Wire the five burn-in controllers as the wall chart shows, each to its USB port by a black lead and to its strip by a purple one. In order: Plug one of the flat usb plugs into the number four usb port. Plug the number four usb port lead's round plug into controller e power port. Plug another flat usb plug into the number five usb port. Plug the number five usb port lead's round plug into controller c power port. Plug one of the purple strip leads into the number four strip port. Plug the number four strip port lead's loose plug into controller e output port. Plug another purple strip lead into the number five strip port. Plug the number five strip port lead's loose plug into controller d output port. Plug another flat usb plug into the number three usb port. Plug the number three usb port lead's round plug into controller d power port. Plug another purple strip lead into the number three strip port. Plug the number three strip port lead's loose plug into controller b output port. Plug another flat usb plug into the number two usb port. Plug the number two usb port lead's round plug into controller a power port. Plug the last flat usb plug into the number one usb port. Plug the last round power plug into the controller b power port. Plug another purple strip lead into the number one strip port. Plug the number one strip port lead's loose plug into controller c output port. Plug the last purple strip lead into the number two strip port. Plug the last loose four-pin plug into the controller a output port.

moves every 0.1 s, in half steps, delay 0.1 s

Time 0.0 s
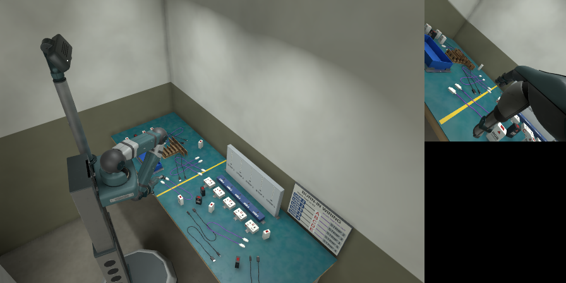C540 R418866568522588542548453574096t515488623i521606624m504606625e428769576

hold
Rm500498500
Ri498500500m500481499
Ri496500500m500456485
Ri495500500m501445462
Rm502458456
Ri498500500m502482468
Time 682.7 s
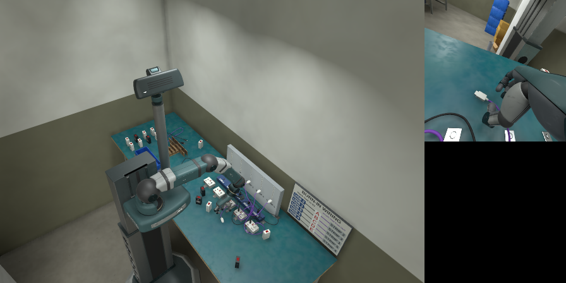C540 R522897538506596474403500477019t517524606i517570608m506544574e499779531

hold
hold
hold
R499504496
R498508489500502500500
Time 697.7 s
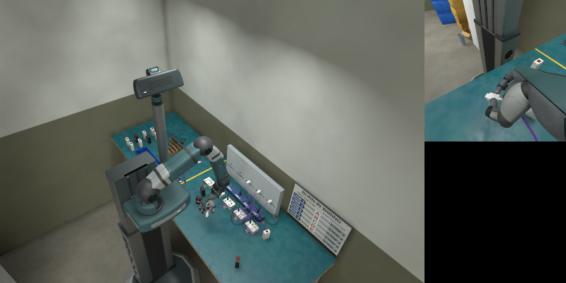C540 R499873521511580441412535531004t518534606i518560608m507545563e491741526

R519478517509516469500t503522486i505478484m500500499
R519480517509518471500t502518489i504481487m500501498
R519480517511518471500t502514492i503485490
R522480516513518472500t501512494i502487492
R520480515513518472500
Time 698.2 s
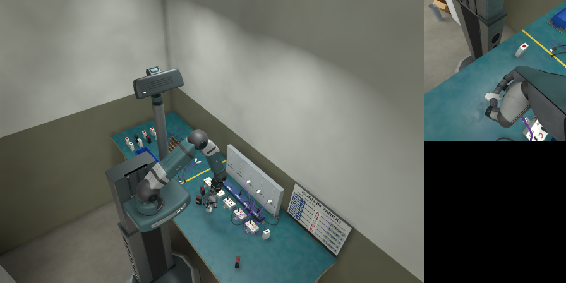C540 R505867526524580445430554548005t518534606i518560609m507546561e485730523

R519480517513520472500
R519480517515520472500m500499501
R519480517516520474500
R519480517516520474500
R522480514516520476500
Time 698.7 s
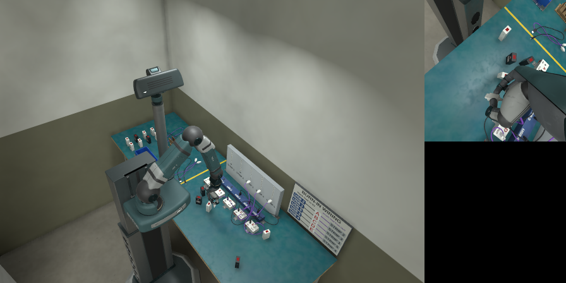C540 R511862531534580450455560566004t517534606i518560609m507545562e479722520

R525482508518520477500
R530482501518522479500
R536482492515526480500
R540484480515528482500
R545484473515528482500
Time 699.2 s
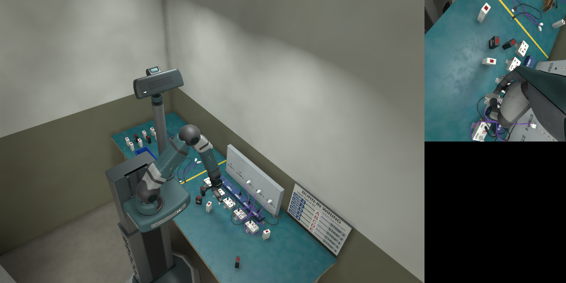C540 R519858530539580454483555581004t517534606i518560609m507545562e477718514

R544484467515526482500
R544482465515528482500
R545482463515528482500
R545484461515528482500
R543484459515526480500
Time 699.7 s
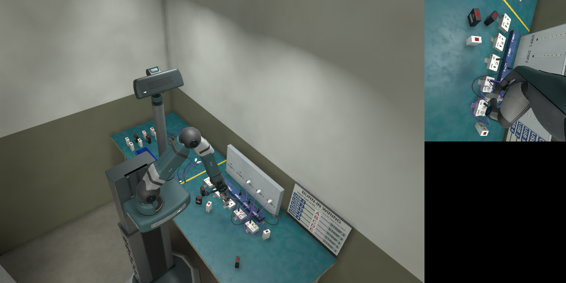C540 R531853521540580454514544589004t517534606i518560609m507545562e479716507

R544484457513526480500t500514493i503485490
R544482455513526480500
R542482452515528480500t500512494i502486491
R541484450515528480500i499487492
R541484448515526480500t502514492i499485490
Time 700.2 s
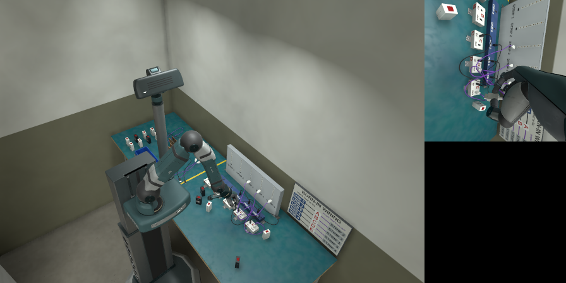C540 R542849510542579455542527587004t515534606i521560608m507545562e480715499

R539484448513526480500t504517491i501482488
R537482445513526480500t504514492i503484489
R536482443514526478500t505517490i504481487
R536484441514524478500t504514492i503484489
R531486446511522480500t504517490i503482487
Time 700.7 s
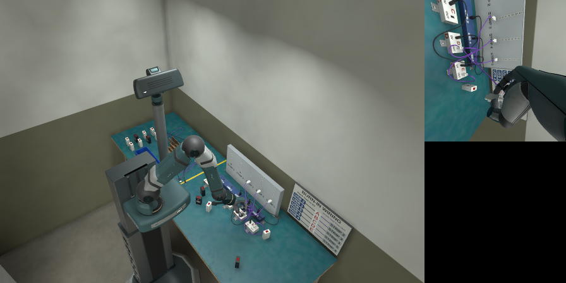C540 R552844496546577455564507576004t515534606i518560609m507545562e483716492

R526488454511518484500
R516490464508514487500t503515492i503484489
R510494475504508490500t503512494i502486491
R504498487501504496500
Ri500487492
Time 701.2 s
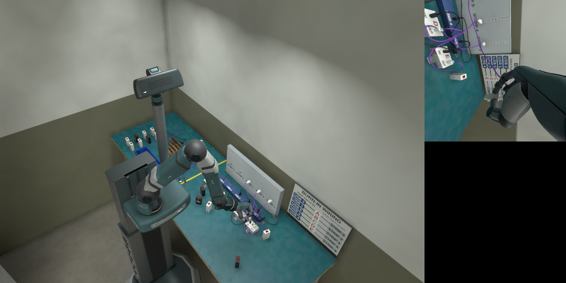C540 R556842488548575454572495569004t516534606i521560609m507545562e485718488

hold
hold
hold
B499500500
B494500500
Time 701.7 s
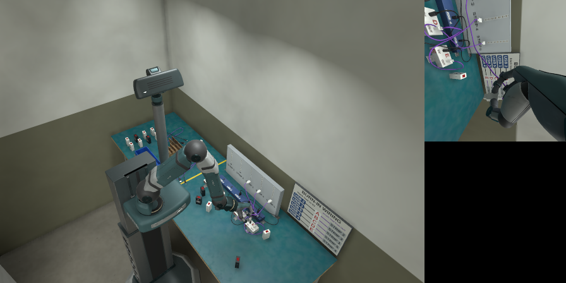C540 R556842488548575454572495569003t516534606i523559609m507545562e485718488

B486500499
R498498502500500498500 B478500498
B471500498
B463500498
Rt503512494 B456500497
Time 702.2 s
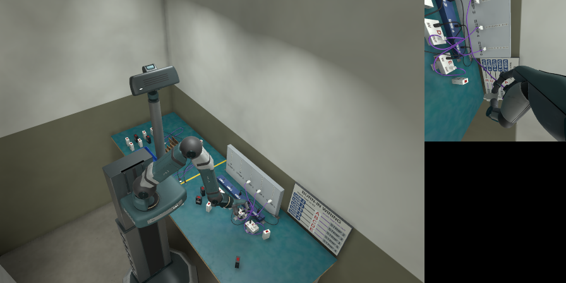C540 R548842496548574454573495568003t516534606i523559609m507545562e477718498

B450500496
B445500495
B440500495
B435500494
B431500494
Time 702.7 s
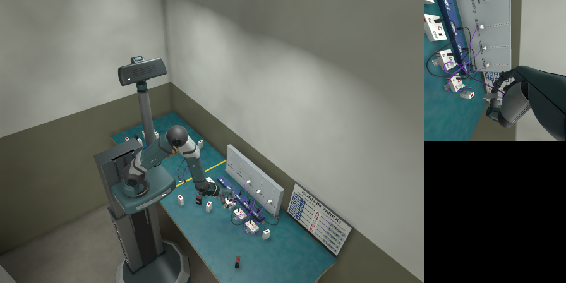C540 R529842517548574453574495567003t517534606i523559609m507545562e458718519

B429501494
B427501494
B426500495
Rt504512494 B425500496
B426500494
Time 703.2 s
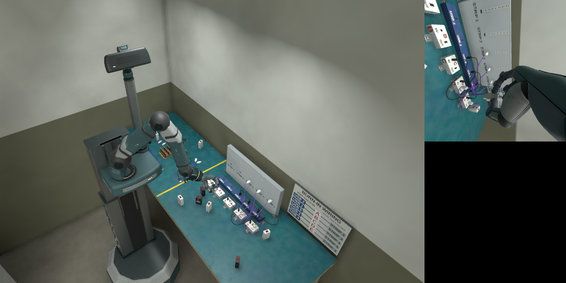C540 R505842545547574452575495566003t517534606i523559609m507545562e434718548

B428501493
B431501494
B434500496
B438500497
B442500495
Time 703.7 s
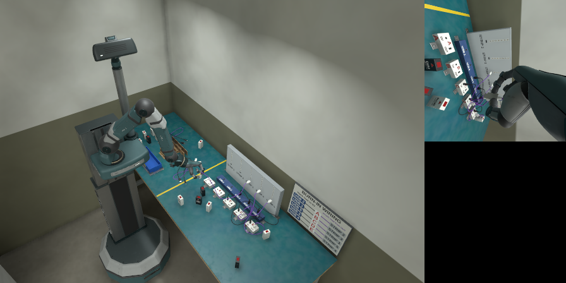C540 R483842571546574451577495564003t517534606i523559609m507545562e412718575

B448500495
B454500496
B461500496
B468500497
Rt505513493i498487491 B475500498
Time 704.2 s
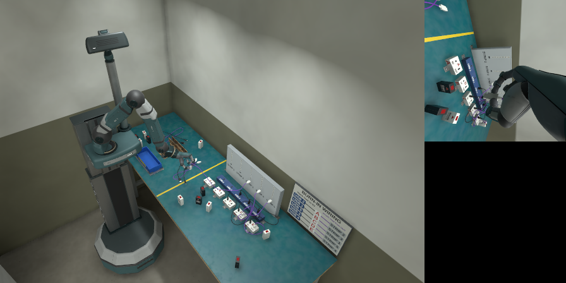C540 R469842587545574451577495563003t517534606i523559609m507545562e398718593

B483500499
B491500499
Ri493487491
hold
hold
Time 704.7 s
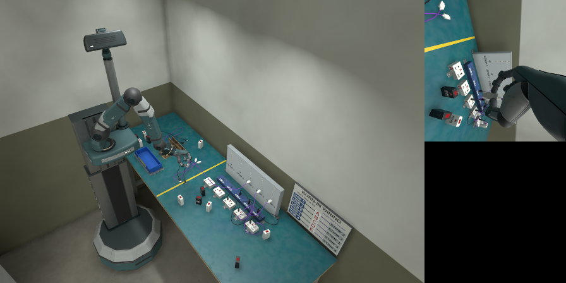C540 R466842590545574451578495563004t520533607i518559608m507545562e396718597

Ri503489493
hold
hold
hold
hold
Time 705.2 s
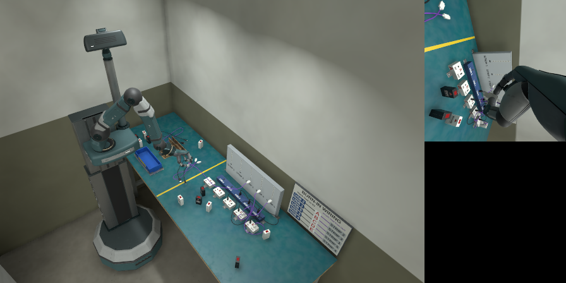C540 R467842591545574451578495563004t521533607i519559608m507545562e396718597

hold
hold
R511502498498500500500
R525506496496498497500
R546512493493496495500t499513493
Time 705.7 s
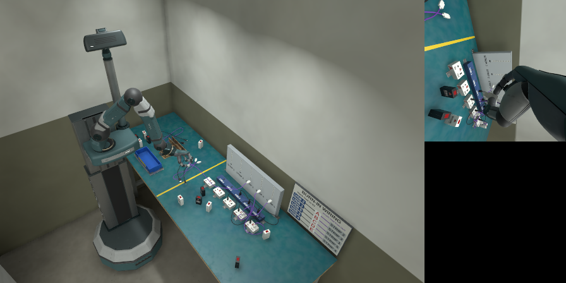C540 R469843590546573450577495563004t521533607i519559608m507545562e397719596

R562516492491494492500
R581520489487494492500
R593524487486492489500t500516491i502486492
R600526486484492489500t500519488i502484489
R602526486484492489500t501522486i504481488
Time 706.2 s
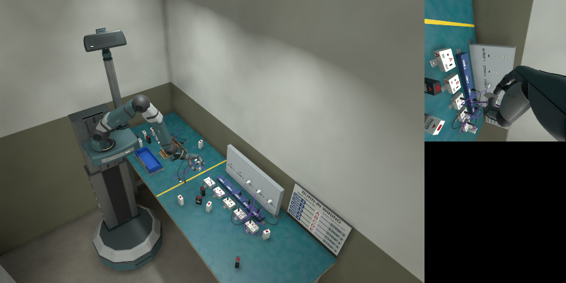C540 R491848587554563445573497568004t521533607i518559608m507545562e407732595

R602524486484494487500t501524484i505479486
R598526486484494487500t501526482i505477483
R589534486486494489500t501527480i506476481
R577544488487496492500
R556560493491496492500
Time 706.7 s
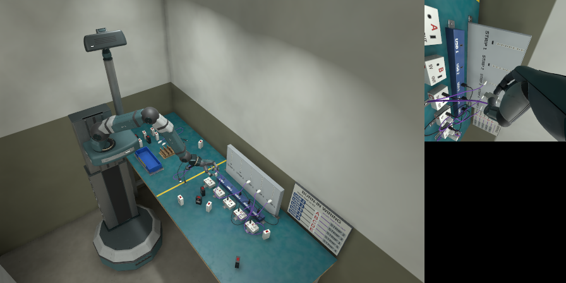C540 R515856582562550440570500572004t521534607i518559608m507545562e417751594

R537574496495498495500
R518584499
R506586501504502501500
R500578500513506504500
R500566498519510505500
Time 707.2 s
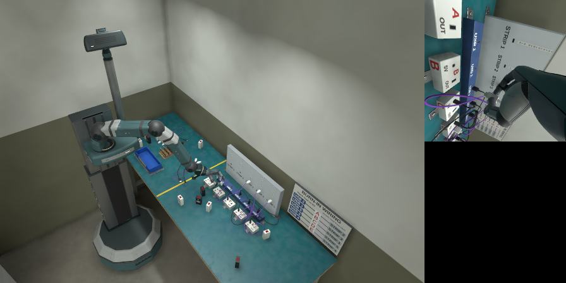C540 R521877581561551440570499571004t521534607i518559608m507545562e422773593

R501550496523512506500
R501540496527514509500t500525480i506477483
R502532498527514509500t499522483i505480486
R502526498523512506500t498518487i504483489m500501499
R500520498515510505500t497514490i503486492
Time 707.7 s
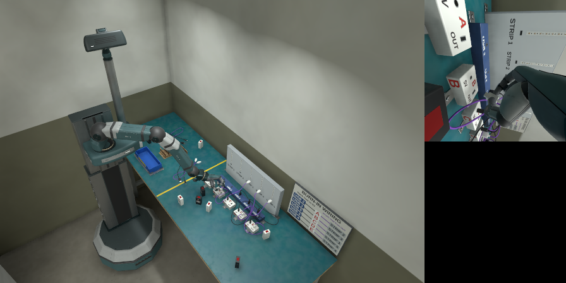C540 R521888580551567446579489561004t520534607i518560608m507545562e422781592

R500512498510506504500t497513491i503488493
Rm500499501
hold
hold
hold
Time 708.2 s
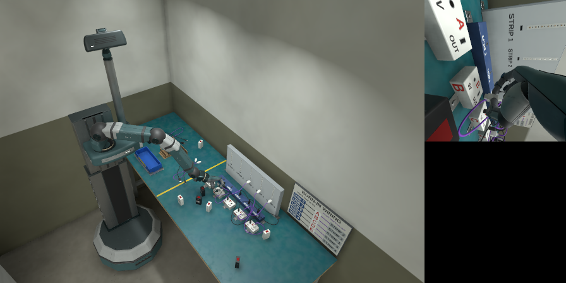C540 R521890579548570448580487558003t517534605i522560609m507545562e422782591

R498494502498498498500
R497488504495496495500
R497478504489494492500
R497468504484490489500
R494458501480490489500
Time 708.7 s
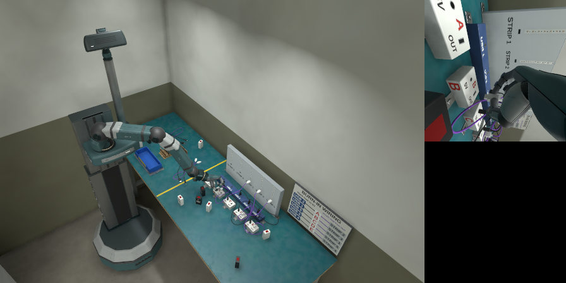C540 R521885580554564445577488562003t517535605i522560609m507545562e422779592

R487452492482492489500t501511494
R480446474486498489500
R471446457489502492500t501513493i499486491
R461444441495508495500t502515491i500483489
R455442430500512498500t503518489i502481486
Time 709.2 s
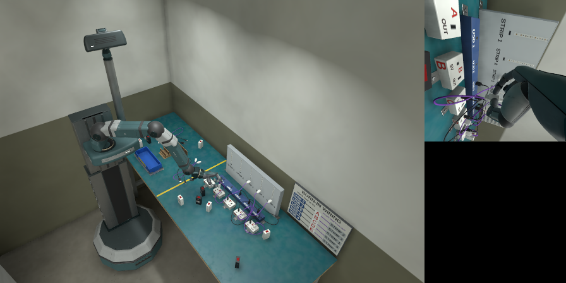C540 R514871573559552439576490564003t515534605i518561610m507545562e421766589

R449442427502514498500t504521487i505478483
R448442424504514499500t505523485i506476481
R445442426504516499500t505525482i506474478
R443442428502516500500
R441440429502514500500t506525483
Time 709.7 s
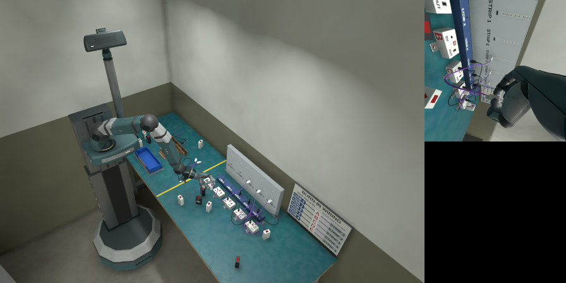C540 R500856555552553433583487554003t515535605i518561610m507545562e414748580

R442442434502516498500t506525483
R447448441502514498500
R454456450502512500500
R465468464502508500500
R478480476500506500500t506524483i506475480
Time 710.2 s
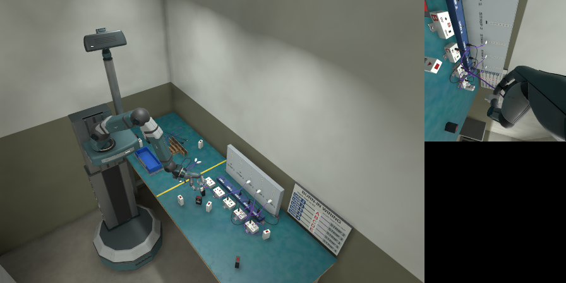C540 R487843542545555429588485545003t515535606i518560609m507545562e406735575

R488490486t505521486i504478483m500501499
R495498493500502500500t505517489i504481486m500501498
Rt504513492i503485489
Rt503512493i502486491
Rm500500501
